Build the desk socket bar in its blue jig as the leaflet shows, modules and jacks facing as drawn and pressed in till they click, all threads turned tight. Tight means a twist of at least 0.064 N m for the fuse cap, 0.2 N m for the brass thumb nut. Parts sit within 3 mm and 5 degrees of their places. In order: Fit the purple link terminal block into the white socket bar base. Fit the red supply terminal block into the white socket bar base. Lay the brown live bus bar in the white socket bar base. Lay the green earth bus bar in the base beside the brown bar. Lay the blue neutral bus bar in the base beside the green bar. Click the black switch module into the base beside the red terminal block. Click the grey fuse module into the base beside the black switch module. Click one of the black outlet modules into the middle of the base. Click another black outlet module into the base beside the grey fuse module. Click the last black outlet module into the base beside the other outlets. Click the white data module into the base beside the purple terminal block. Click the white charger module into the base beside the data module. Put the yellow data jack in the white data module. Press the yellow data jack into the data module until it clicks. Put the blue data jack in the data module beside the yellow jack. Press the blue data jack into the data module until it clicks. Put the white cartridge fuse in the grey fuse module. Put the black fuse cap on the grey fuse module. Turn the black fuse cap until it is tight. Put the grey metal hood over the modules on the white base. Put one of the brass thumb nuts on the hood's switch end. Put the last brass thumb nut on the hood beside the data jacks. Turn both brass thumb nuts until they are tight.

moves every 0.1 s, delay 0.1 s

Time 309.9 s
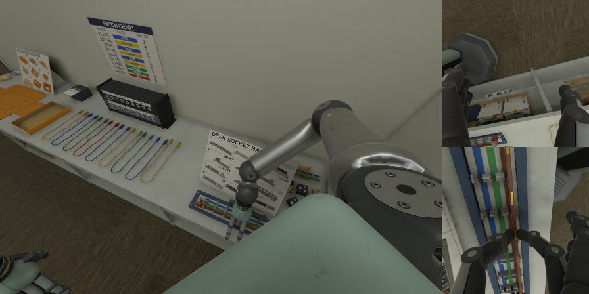C549 R518695310496599490458490410000t500491644i523578645m500508646r477587641e575576341 L369655260500600500429500571126t500576645i523426647m500426647r477426647e356548196 E470550

R501503500
R501507501
R501507501499499500500
R501506500
R501506500
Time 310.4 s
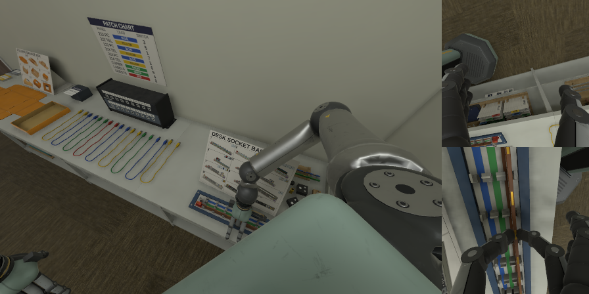C549 R518698311497599489459489409000t500491644i523578645m500508646r477587641e574578341 L369655260500600500429500571126t500576645i523426647m500426647r477426647e356548196 E470550

R501506499
R501507499
R501508499
hold
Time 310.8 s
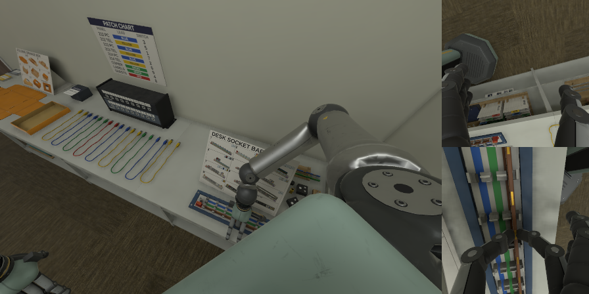C549 R518701311497599489459489409000t500491644i523578645m500508646r477587641e573580340 L369655260500600500429500571126t500576645i523426647m500426647r477426647e356548196 E470550

hold
hold
Rt500507497m500489495r500501500
R500498500t500499500m500499500
Rm500501500
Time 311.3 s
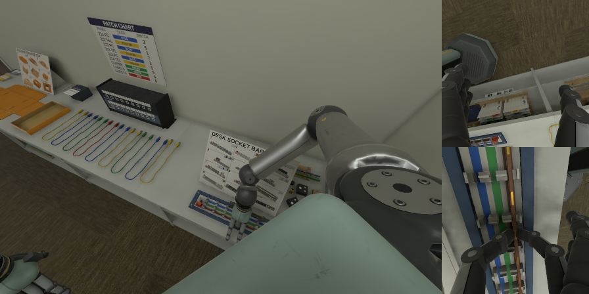C549 R518702311497599489459489409000t500490644i523578645m500508646r477587641e573580340 L369655260500600500429500571126t500576645i523426647m500426647r477426647e356548196 E470550

R501498500
Rt500500499m500501499r500499501
Rt500499499
Rt500496500m500503500
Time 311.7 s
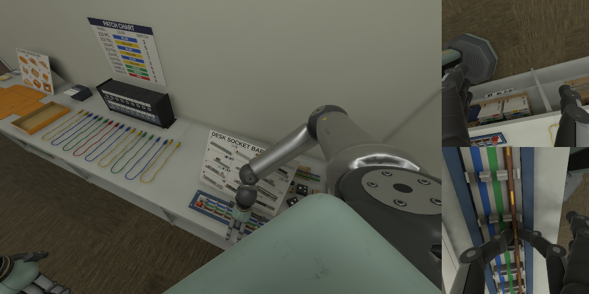C549 R518701311497599489459489409004t500489644i523578645m500510646r477587641e573580340 L369655260500600500429500571126t500576645i523426647m500426647r477426647e356548196 E470550

Rt500496500m500503500r500499500
Rt500497500i500502499r500501499
Rt500499500i500512494m500501500r500506496
R501492499t500496500i500517491m500504500r500514490
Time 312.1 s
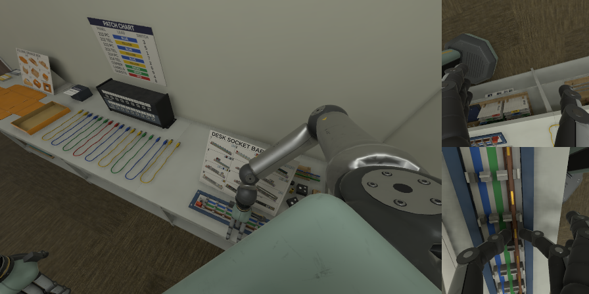C549 R518701311497599489459489409010t500485644i523581644m500513646r477585643e573580340 L369655260500600500429500571126t500576645i523426647m500426647r477426647e356548196 E470550

R501480500t500493501i500516490m500507501r500513491
R502467508t500490501i500512491m500510501r500507495
R506457519i500505496r500504497
R508452528m500505500r500504496e520465501
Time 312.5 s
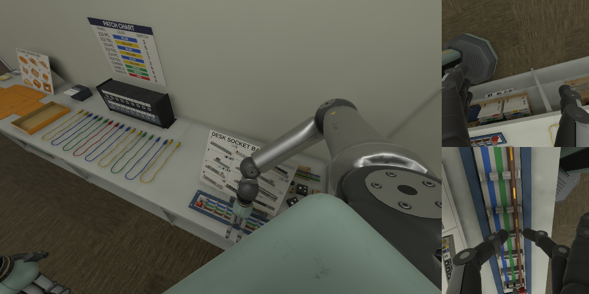C549 R520686316496599489459489409027t500477645i523595635m500522647r477597634e579572341 L369655260500600500429500571126t500576645i523426647m500426647r477426647e356548196 E470550

R510449534t500497500r500504496e522463498
R510447536i500504497r500504497
R510446536i500504497r500506495
R510447536i500504496
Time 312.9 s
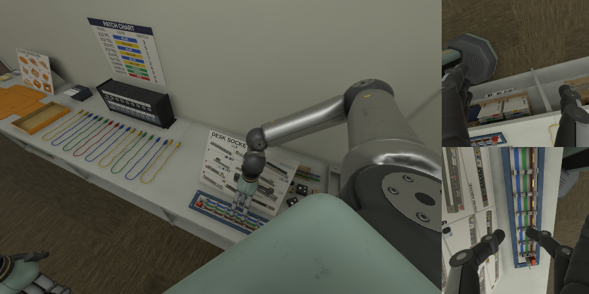C549 R523666330496599489459489409030t500475645i523599632m500523647r477598633e590557338 L369656260500600500429500571126t500576645i523426647m500426647r477426647e356548196 E470550

R510448536501500499500i500504497r500504496
R510446537i500504497r500502498
R510446536e508477495
R513449538i500501499e504474496
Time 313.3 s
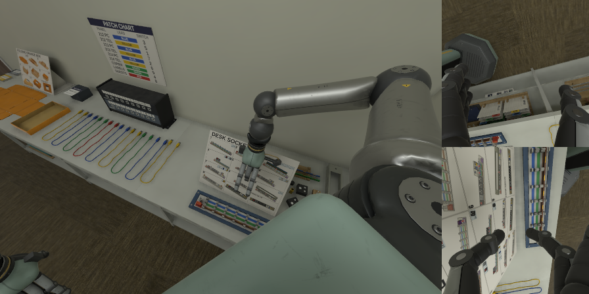C549 R528640348496599490459489409030t500475645i523602630m500523647r477602630e597548334 L369656260500600500429500571126t500576645i523426647m500426647r477426647e356549196 E470550

R517453541i500501499e500471497
R525463544e501475496
R533475546e503485496
R541491545501500499500e503496497
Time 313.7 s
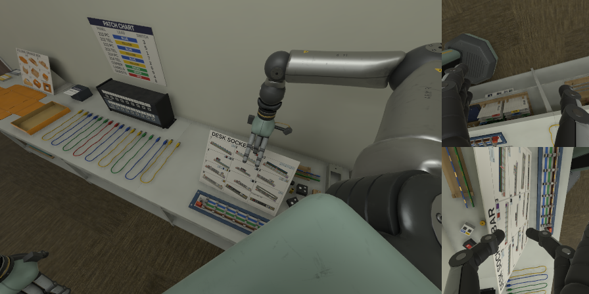C549 R540626368496599490459489409030t500475645i523602630m500523647r477602629e599538331 L369655260500600500429500571126t500576645i523426647m500426647r477426647e356548196 E470550

R546503544502499499500e503501498
R548510542
R548513541502499499500
R548518539
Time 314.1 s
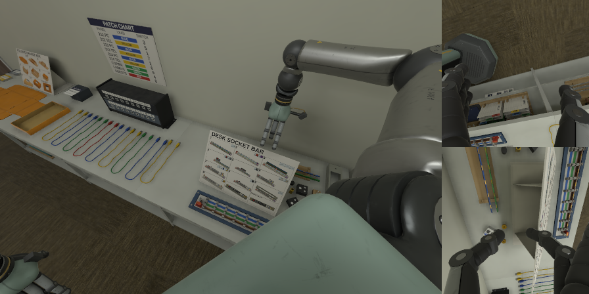C549 R558630384496600491460491409030t500475645i523602630m500523647r477602629e599540331 L369655260500600500429500571126t500576645i523426647m500426647r477426647e356548196 E470550

R547525535502500499500
R542536524503500499500
R536548509503499499500
R528556495
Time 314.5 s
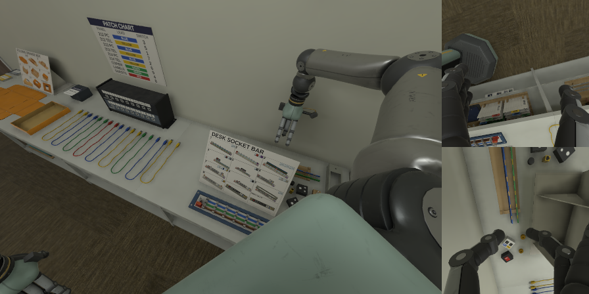C549 R578648394497600493461493408030t500475645i523602630m500523647r477602629e597545333 L369655259500600500429500571126t500576645i523426647m500426647r477426647e356548196 E470550

R520560485502499499500e506529496
R515561479
R513561477502500500500
R512558479503500500500
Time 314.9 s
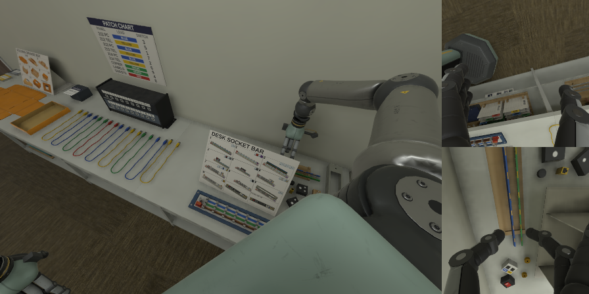C549 R584671387498600495461494408030t500475645i523602630m500523647r477602629e599555331 L369655259500600500429500571126t500576645i523426647m500426647r477426647e356548196 E470550

R513557479
R509548483
R505534489501499500500
R502519494
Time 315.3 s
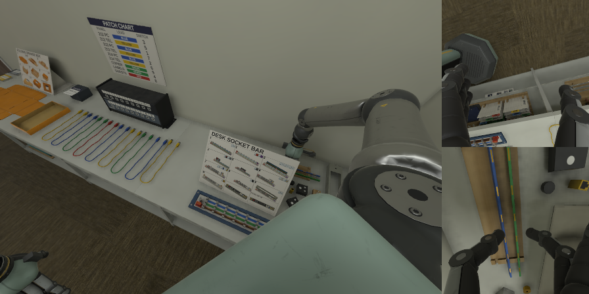C549 R588692381499600496462496407030t500475645i523602630m500523647r477602629e597564332 L369655260500600500429500571126t500576645i523426647m500426647r477426647e356548196 E470550

R500507497
hold
hold
hold
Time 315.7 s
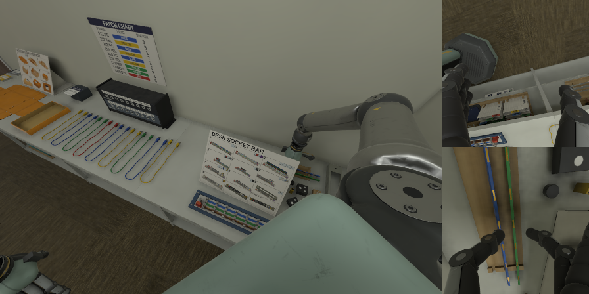C549 R588693381499600497462497407030t500475645i523602630m500523647r477602629e597565332 L369655260500600500429500571126t500576645i523426647m500426647r477426647e356548196 E470550

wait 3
R500504499500501500500t500502500i500501499m500498500
R501510499t500505500m500495500
R501513499
R500513499t500505500m500495500
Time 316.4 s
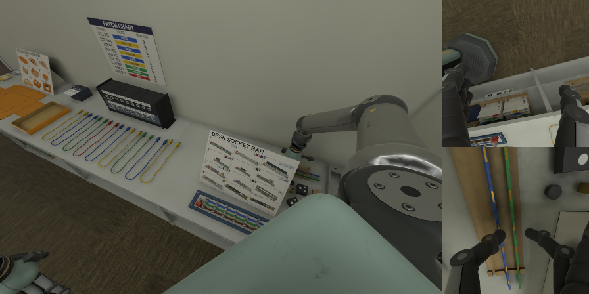C549 R588697381499600497461496408024t500478645i523601631m500520647r477602629e595568333 L369655260500600500429500571126t500576645i523426647m500426647r477426647e356548196 E470550

R500511499t500505500m500495500
R500510499t500505500m500495500
R500506499t500505500m500495500
Rt500505500m500495500
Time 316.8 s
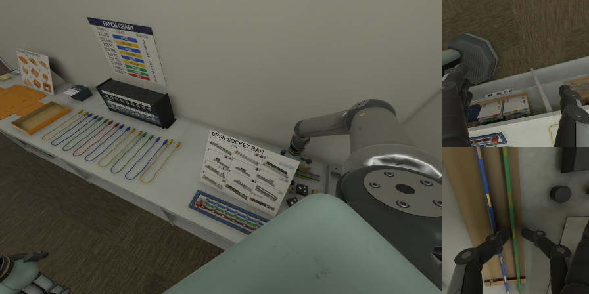C549 R588702381499600497462497408012t500484645i523601631m500514647r477602629e592571333 L369655260500600500429500571126t500576645i523426647m500426647r477426647e356548196 E470550

Rt500505500m500495500
Rt500505500m500495500
Rt500505500m500495500
Rt500505500m500495500
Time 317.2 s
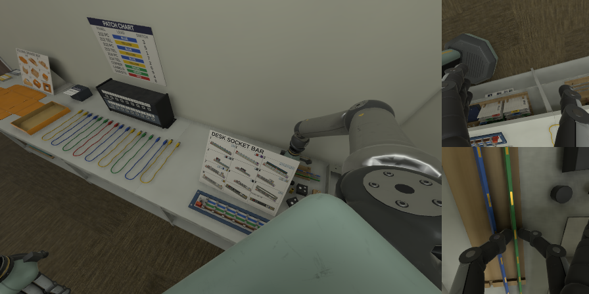C549 R588702381499600497462497408003t500488645i523601631m500510647r477602629e592571333 L369655260500600500429500571126t500576645i523426647m500426647r477426647e356548196 E470550

Rt500501499m500498499
Rt500506497i500500499m500490495r500498502
Rt500511494i500497502m500481490r500494505
Rt500516492i500494505m500477487
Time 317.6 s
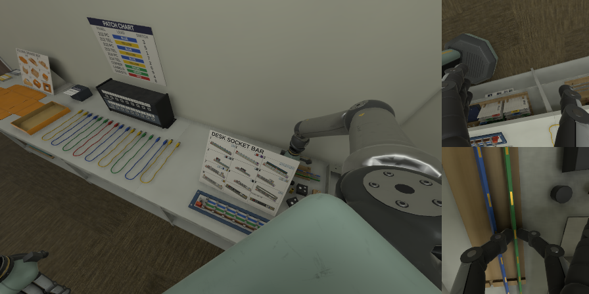C549 R588702381499600497462497408000t500489645i523598633m500507646r477601631e592571333 L369655260500600500429500571126t500576645i523426647m500426647r477426647e356548196 E470550

R501499499i500494505m500478488r500494505
Ri500495503r500494505
Ri500496503r500493505
hold
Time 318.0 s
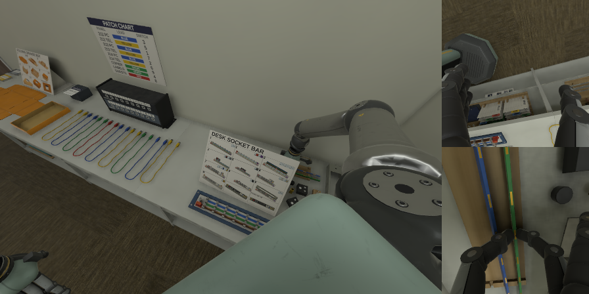C549 R589702381499600497462497408000t500490644i523591639m500507646r477594637e592571333 L369655260500600500429500571126t500576645i523426647m500426647r477426647e356548196 E470550

Ri500495503r500495503
R500496499i500498501r500494503
R500486500r500494504
R499473500i500498501r500493504
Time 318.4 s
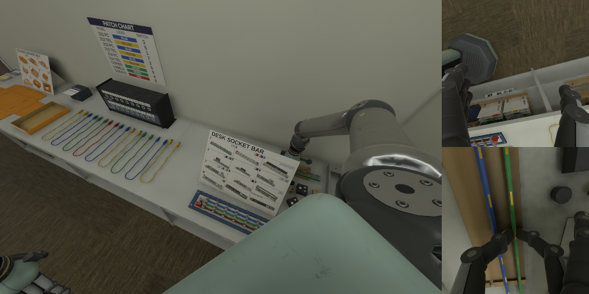C549 R589700381499600497462497408000t500490644i523588641m500507646r477586641e593570333 L369655259500600500429500571126t500576645i523426647m500426647r477426647e356548196 E470550

R494461503500500501500i500496502r500494503e511475499
R488451507499501501500r500498501e509473499
R481444512i500496502r500498501
R477442515498501500500i500496502r500498501
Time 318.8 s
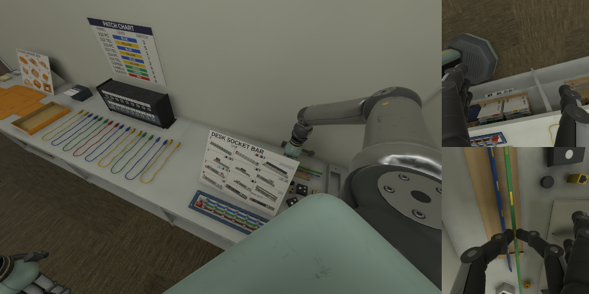C549 R584680384498600496461496408000t500490644i523584642m500507646r477582644e599559331 L369655260500600500429500571126t500576645i523426647m500426647r477426647e356548196 E470550

R476440517497501501500
R475439517
R475440516498501500500i500497501
R474440515497501500500
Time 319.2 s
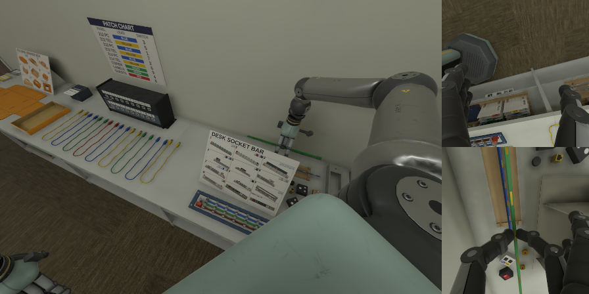C549 R573655392496600494459493409000t500490644i523581644m500507646r477579645e598551333 L369655259500600500429500571126t500576645i523426647m500426647r477426647e356548196 E470550

R471442509497501501500e482478512
R466444501i500498501r500499500e484476509
R461453485498500500500e492476503
R457464470e499480498
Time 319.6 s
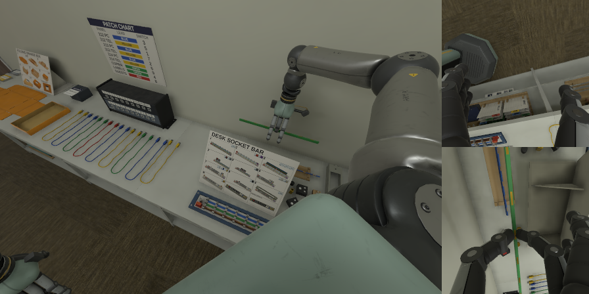C549 R556630390495599490459489409000t500490644i523578645m500507646r477578645e594541335 L369655259500600500429500571126t500576645i523426647m500426647r477426647e356548195 E470550

R456475459e503487496
R458487453e505495496
R460499449e503500498
R463511448e501502500
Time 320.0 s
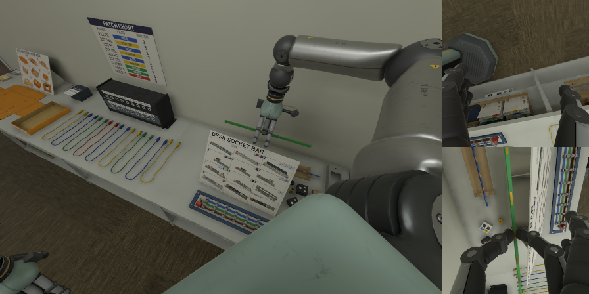C549 R538626371496599491459490409000t500490644i523577645m500507646r477578645e596538333 L369655260500600500429500571126t500576645i523426647m500426647r477426647e356548196 E470550

R471526450
R478538451
R485546455
R490549458
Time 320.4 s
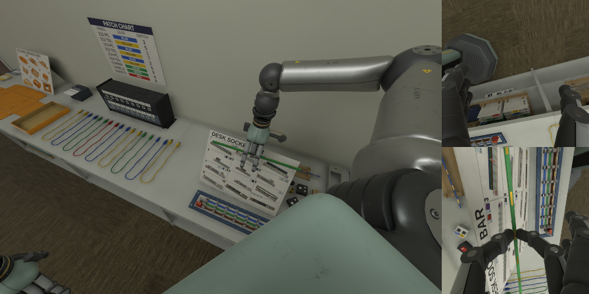C549 R529643351496599490459489409000t500490644i523577645m500507646r477578645e595542334 L369655260500600500429500571126t500576645i523426647m500426647r477426647e356548196 E470550

R491552458
R491552459
R491551459
R491551459e484532508
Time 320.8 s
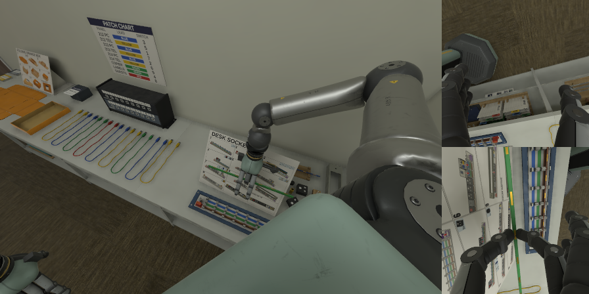C549 R524666333496599490459489409000t500490644i523577645m500507646r477578645e590552338 L369655260500600500429500571126t500576645i523426647m500426647r477426647e356548196 E470550

R492551460
R492551460500501501500
R493546465
R495539472
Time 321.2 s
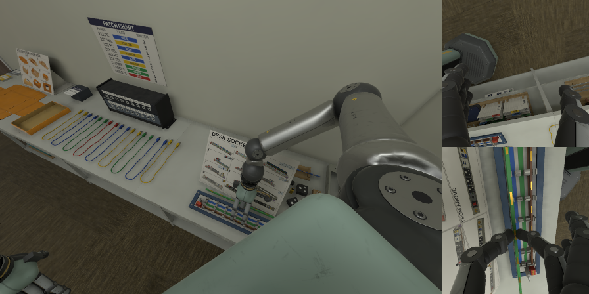C549 R521685319496599490458489410000t500490644i523577645m500507646r477578645e581567341 L369655260500600500429500571126t500576645i523426647m500426647r477426647e356548196 E470550

R497531483
R499522493
R500512498
R501503499
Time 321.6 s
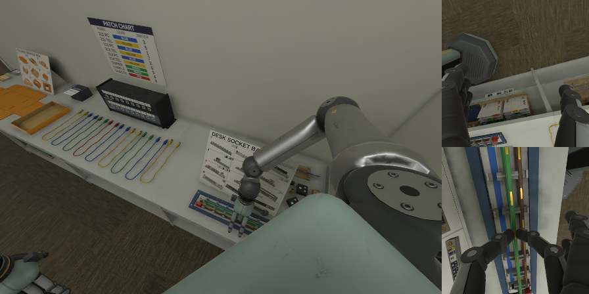C549 R520696315495599490458489410000t500490644i523577645m500507646r477578645e577574341 L369655260500600500429500571126t500576645i523426647m500426647r477426647e356548196 E470550

hold
hold
hold
hold
hold
